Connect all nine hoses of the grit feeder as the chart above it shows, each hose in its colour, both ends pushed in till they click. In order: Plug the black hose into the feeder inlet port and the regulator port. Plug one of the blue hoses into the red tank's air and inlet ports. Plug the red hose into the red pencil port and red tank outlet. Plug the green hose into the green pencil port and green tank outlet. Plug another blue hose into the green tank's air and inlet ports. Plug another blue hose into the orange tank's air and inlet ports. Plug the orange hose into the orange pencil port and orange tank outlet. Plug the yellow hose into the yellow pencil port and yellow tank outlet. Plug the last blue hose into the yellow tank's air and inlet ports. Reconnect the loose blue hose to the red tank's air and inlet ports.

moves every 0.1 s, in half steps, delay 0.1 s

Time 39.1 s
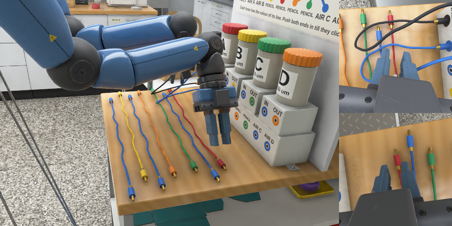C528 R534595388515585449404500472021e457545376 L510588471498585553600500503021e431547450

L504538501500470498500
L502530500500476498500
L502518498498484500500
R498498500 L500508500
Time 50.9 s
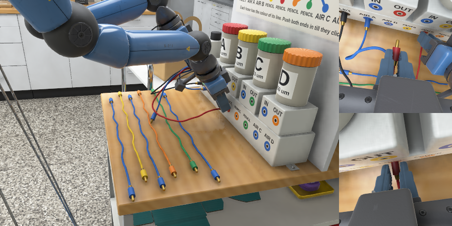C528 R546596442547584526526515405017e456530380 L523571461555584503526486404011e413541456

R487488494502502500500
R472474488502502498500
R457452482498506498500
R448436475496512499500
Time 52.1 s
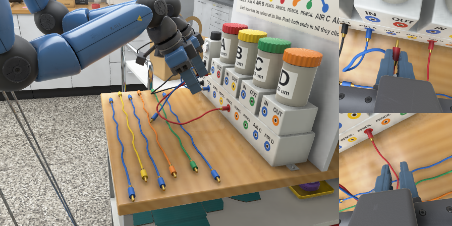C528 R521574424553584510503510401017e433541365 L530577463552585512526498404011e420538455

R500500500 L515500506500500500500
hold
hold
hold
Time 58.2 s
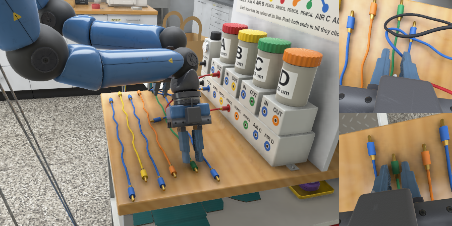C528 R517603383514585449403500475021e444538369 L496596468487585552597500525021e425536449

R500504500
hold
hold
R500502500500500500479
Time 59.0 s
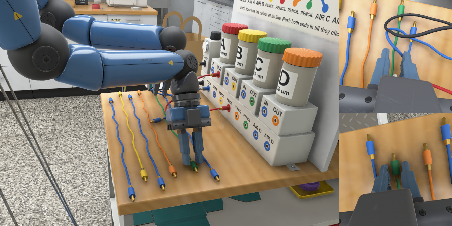C528 R517605383514585449403500474015e445538369 L496596468487585552597500525021e425536449

hold
hold
hold
hold
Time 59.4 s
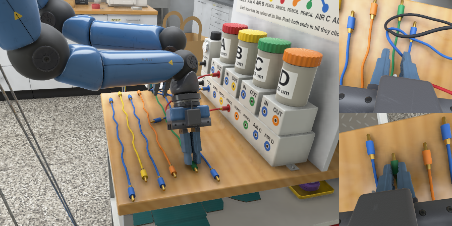C528 R518605383514585449403500474011e445538369 L496596468487585552597500525021e425536449

R504492487
R506482473
R510484458
R513494448
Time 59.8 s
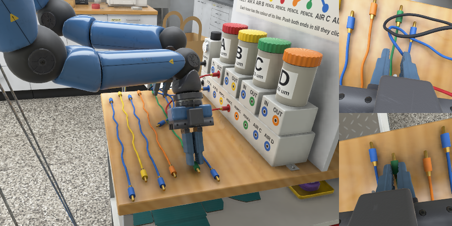C528 R518603380514585449403500474011e444538368 L496596468487585552597500525021e425536449

R514498442
R515498444
R514498452
R509498462
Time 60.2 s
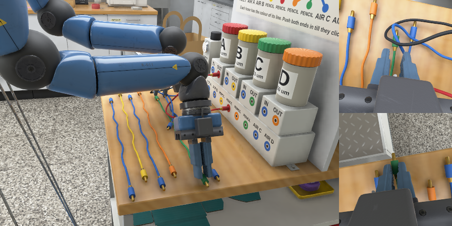C528 R522602368514585450403500474011e443539363 L496596468487585552597500525021e425536449

R505498479
hold
hold
hold
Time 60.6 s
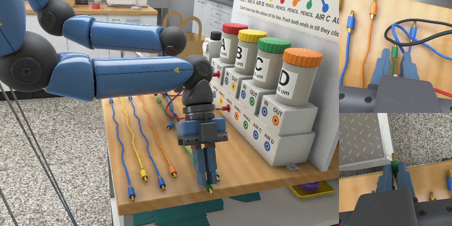C528 R523602363514585449403500474011e442540361 L496596468487585552597500525021e425536449

hold
L499522504500496500500
L499540508500492500500
L501538506500494500500
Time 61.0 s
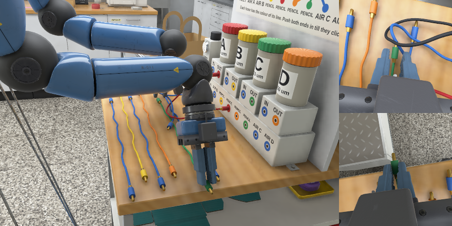C528 R523602363514585449403500474011e442540361 L496599468486585551596500527021e426536449

L500528502
L500518500
L500510500
hold
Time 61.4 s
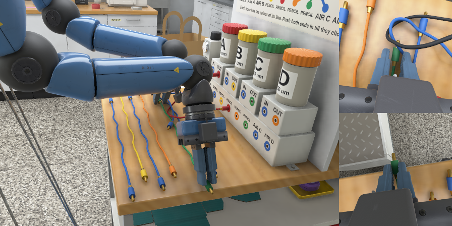C528 R523602363514585449403500474011e442540361 L496605469485585551596500529021e428535449

hold
L498502500498500500479
hold
hold
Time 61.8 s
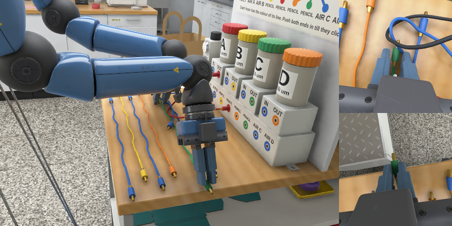C528 R523602363514585449403500474011e442540361 L496605469485585551596500529020e428535449

hold
L500502500
hold
hold
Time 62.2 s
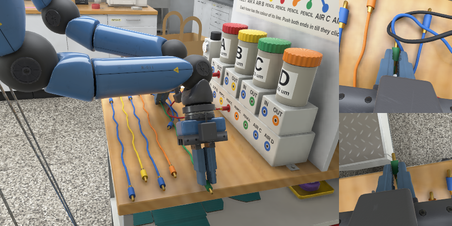C528 R523602363514585449403500474011e442540361 L496605469485585551596500529011e428535449

hold
hold
R495482505500492500500 L500490498500508498500
R487464510500482500500 L497474494502516498500
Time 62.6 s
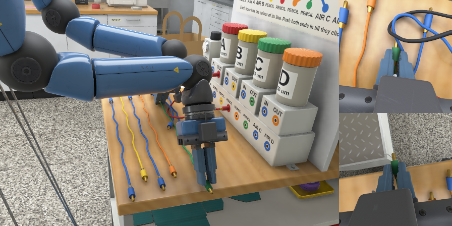C528 R523602363514585449403500474011e442540361 L496605469485585551596500529011e428535449

R473448508498474500500 L492456489501524496500
R458436506498468500500 L484446484501530494500
R450430507500466500500 L475444481501534494500
R453432508500464500500 L469444480501536494500
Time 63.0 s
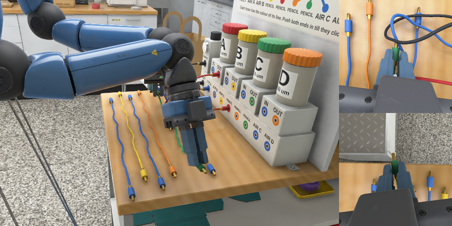C528 R516589365525585453411501454011e432542358 L494595466499585553600496508011e418539450

R468444516498462500500 L467446478499534494500
R486456528498462500500 L469448478499534494500
R510472545500464502500 L475452477499536494500
R528484559500464502500 L483456478499536494500
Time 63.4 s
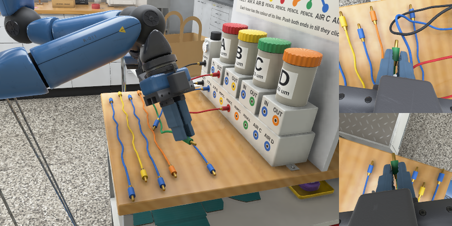C528 R511577370537585462428500430011e421544353 L487583461518585550598491481012e401543452

R539492565500464500500 L501462476499534494500
R542498569500462500500 L519470475499534494500
R544498571500462500500 L537478473497536494500
R544496573502462500500 L549484471495536495500
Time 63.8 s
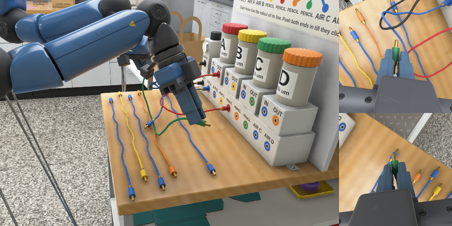C528 R518576383545585472448499415011e426543357 L487576456532584544590487459012e394544453

R544496571502462500500 L554484470495534495500
R544500571502464500500 L557486472495534495500
R541506567502464500500 L555488472495536495500
R541514561500462500500 L555488474495536495500
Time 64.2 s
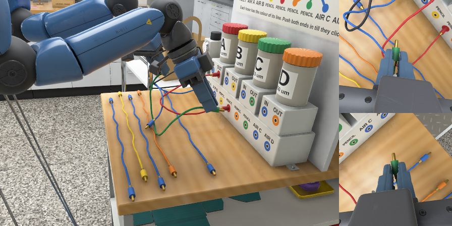C528 R529576400551585488477500403011e434542362 L500572449547584528573481434012e397544452

R537534549500462498500 L557492476495534495500
R533552536502464500500 L560496478495534495500
R532562528502464500500 L560500480494536497500
R531562522502466500500 L560500482494536497500
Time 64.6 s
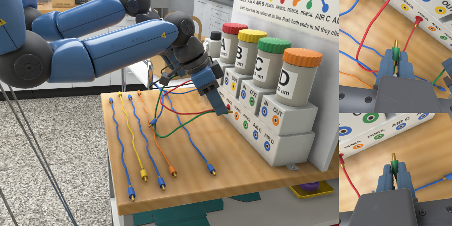C528 R536583410553585501502500400011e439540365 L512571444555583514555477420012e404543452

R528554516500472500500 L558502484494534497500
R528542512500478500500 L554502485495530497500
R528526510500488500500 L541500488495524497500
R525510507500496500500 L525500493496518499500
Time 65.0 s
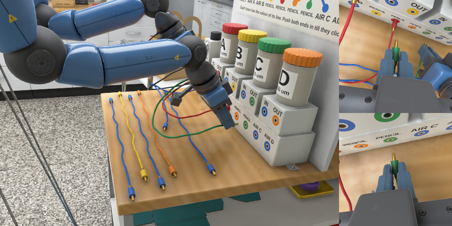C528 R544596415551585513525500403011e444538367 L526571440558582494530472409012e413541452

R515502504 L511500494
R504500501
hold
hold
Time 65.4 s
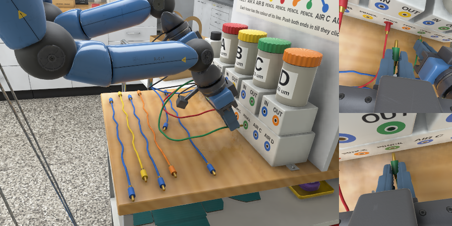C528 R547597416551585514526500403011e448537368 L528572439557581490525471408012e417540452

hold
hold
hold
R508500501
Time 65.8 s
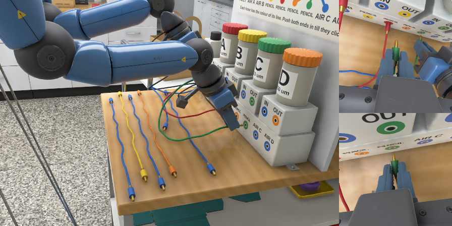C528 R547596415551585514526500403011e448537368 L528571439557581490525471408012e417540452

R517498504
R521498505
R523498507
R529496508500500500500
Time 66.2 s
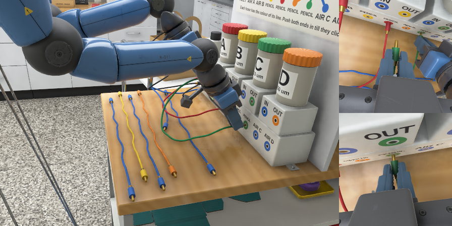C528 R550596416551585513526500403011e451535370 L528571439557581490525471408012e416540452

R534494510
R531492508 L504502501
hold
hold
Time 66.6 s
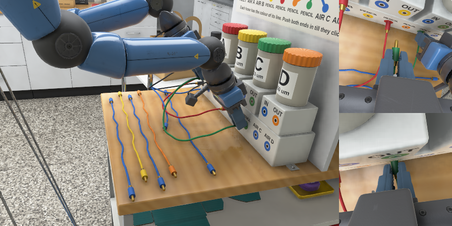C528 R552596417549586513526500403011e455533372 L527571439558581490525471408012e416540452

hold
hold
hold
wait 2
R512494502
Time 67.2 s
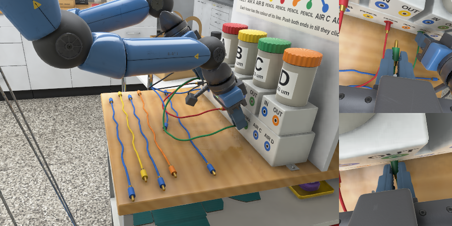C528 R552596417548587513526500403011e455533372 L528571439558581490525471408012e417540452

R504494501501500494510
R502494502501500494506
R502494502501500496500
hold
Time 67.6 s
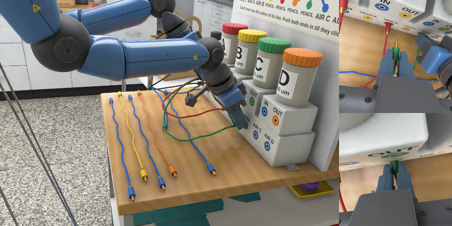C528 R552596417550586513526500403011e454534371 L529572440557581490525471408012e417540452

hold
hold
R498500498
R483486494
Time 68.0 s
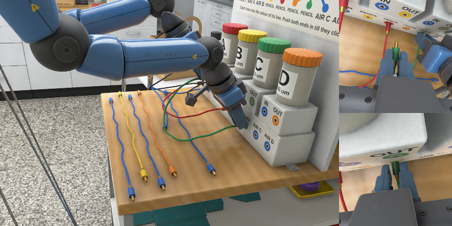C528 R553596417551585514526500403017e454534371 L528571440557581490525471408012e417540452

R466468490500502498500
R450444489500504498500
R441430482500506500500 L499498496
R445434465500510500500 L505500479
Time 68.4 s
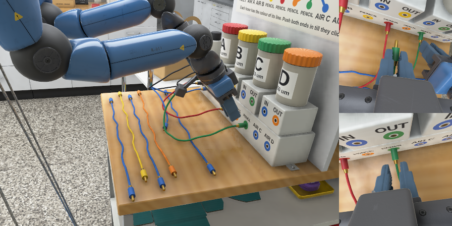C528 R544587415552585513524500403017e446537368 L529572440557581490525471408012e417540452

R454446446500512500500 L515504460
R469466421500516500500 L526508436
R483484401500518502500 L533512419
R488490395500518502500 L536514412
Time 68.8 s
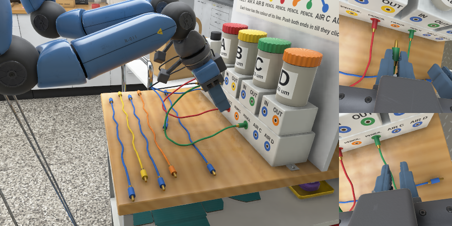C528 R535576401553584508514500401017e436541361 L533573429557581490525471408011e420538450

R486490399500516500500 L537514416
R487494421500514500500 L541514442
R491496449498510500500 L543514472
R497496476 L540510495
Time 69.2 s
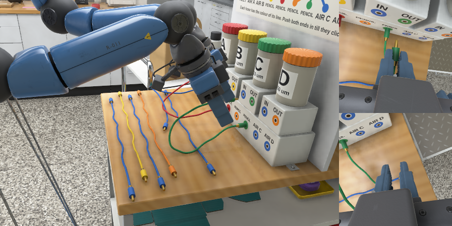C528 R533575383553585503504501400017e428543355 L541576414557581490525471408011e430533443

R499498494 L533504506
L519500505
R500500500
L498500500
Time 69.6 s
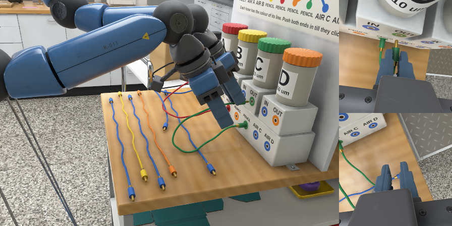C528 R532574380553585501502500400017e427543354 L548578414557581490525471408011e437529441

hold
hold
hold
L508498501500502500500
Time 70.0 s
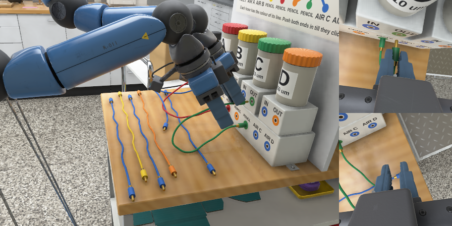C528 R532574379553585501502500400017e427543354 L547578414557581490525471408011e437529441

L519498504500504502500
L523498505
L525496507
L527496508
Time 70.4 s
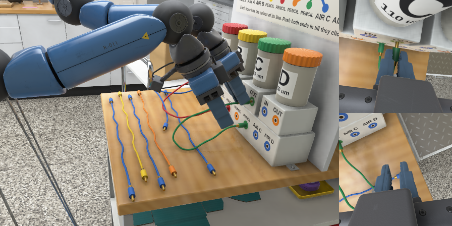C528 R532574380553585501502500400017e428543354 L550578414556582489524471407011e440527441

L531494508
L529494508
R506504501
hold
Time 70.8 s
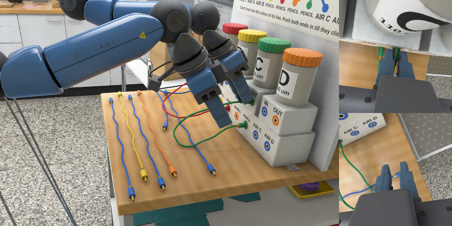C528 R531574379553585501502500400017e427543354 L553577415555583488524472407011e444524441

L521496505
hold
L519496505
L512496502
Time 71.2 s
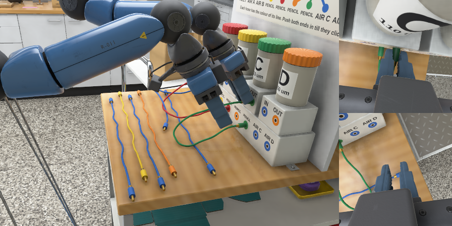C528 R532574379553585501502500400017e427543354 L553577415554583488524472407011e444524441

L504496499499500494510
L502496500499500494506
hold
hold
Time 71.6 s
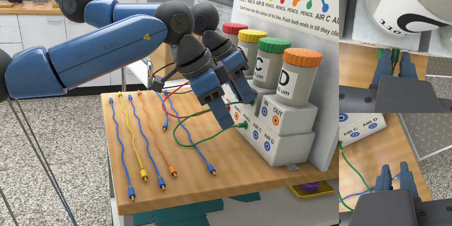C528 R533575380553585501502500400017e428543354 L554577415556582488523471407021e443525441

L494496499
L479488497502498500500
R500500500500502500504 L465480495502494498500
R500502500500506500500 L451478499504482499500
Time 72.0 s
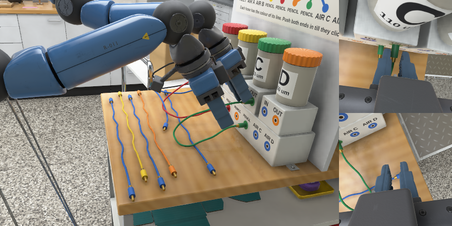C528 R532574379553585501502500400017e428543354 L552576415557582489524471407017e441527441

R498506500500512500500 L445480508504470501504
R498510500500520500500 L447488525506466503500
R498514500500528500500 L453496541507464505500
R496518503500530500500 L463502553505464505500
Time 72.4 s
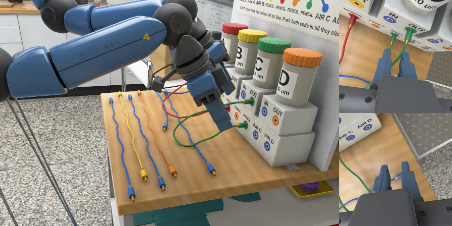C528 R532576379553585495490500401021e428543355 L539572418557582505544475414017e431532441

R496518503500530500500 L466506561505464505500
R496518503500532500500 L466508563505462505500
R496516503500532500500 L466504563507462505500
R496516501500532500500 L464504563507464505500
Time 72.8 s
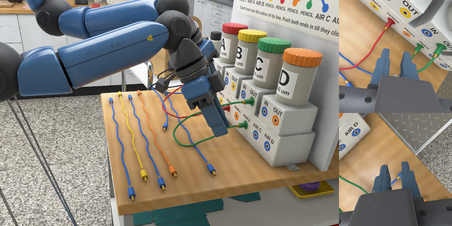C528 R531580380550585482466500406021e430543357 L531573431550584523567480429021e427535442

R494518501500532500500 L464506561505464505500
R496518503500530500500 L464506559505464505500
R496518503500530500500 L462506560505464505500
R494518503500532500500 L462510560505464505500
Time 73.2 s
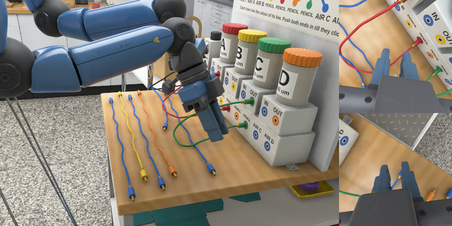C528 R531585380544585471445500417021e434542360 L523574445538584538585485449021e425536444

R494518501500532500500 L461512558505464505500
R494516503500532500500 L459516556503464506500
R494516503500532500500 L457518554503464508500
R494518503500532500500 L457520552503464508500
